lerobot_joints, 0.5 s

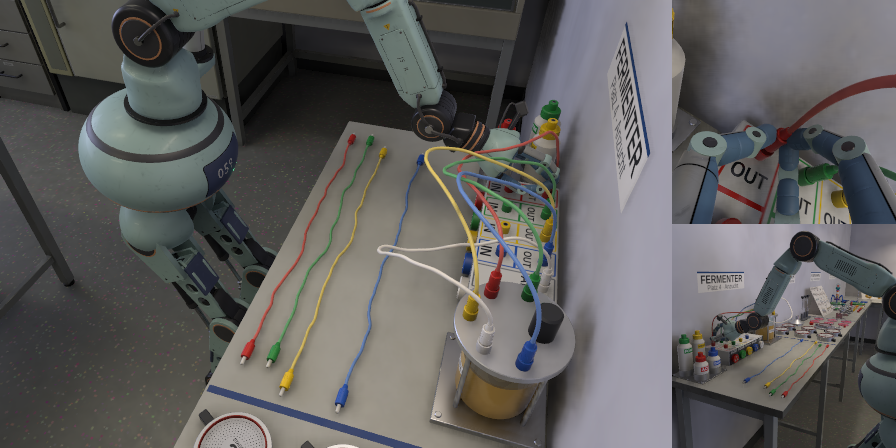R joints -4 51 95 5 -39 78, 734 46 113, 91 2 -41, 8 -99 14, 6, tips 0 -16 145, 8 7 143, -3 7 143. Torso joints 289. Base. Camera 602 -827 756, -23 69 -69, 95 31 -1
{"j1.pos": -4.4, "j2.pos": 50.6, "j3.pos": 95.0, "j4.pos": 4.9, "j5.pos": -38.7, "j6.pos": 78.2, "grip.pos": 4, "thumb_x.pos": 0.0, "thumb_y.pos": -15.6, "thumb_z.pos": 145.0, "index_x.pos": 7.7, "index_y.pos": 6.6, "index_z.pos": 143.4, "middle_x.pos": -2.5, "middle_y.pos": 6.6, "middle_z.pos": 143.2, "t1.pos": 288.7, "forward.pos": 0.0, "left.pos": 0.0, "turn_left.pos": 0.0}

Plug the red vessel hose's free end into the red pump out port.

{"j1.pos": -4.0, "j2.pos": 52.9, "j3.pos": 93.1, "j4.pos": 4.0, "j5.pos": -37.8, "j6.pos": 79.4, "grip.pos": 25, "thumb_x.pos": 0.0, "thumb_y.pos": 16.4, "thumb_z.pos": 122.9, "index_x.pos": -25.4, "index_y.pos": -15.0, "index_z.pos": 110.3, "middle_x.pos": 26.8, "middle_y.pos": -15.9, "middle_z.pos": 108.8, "t1.pos": 288.2, "forward.pos": 0.0, "left.pos": 0.0, "turn_left.pos": 0.0}
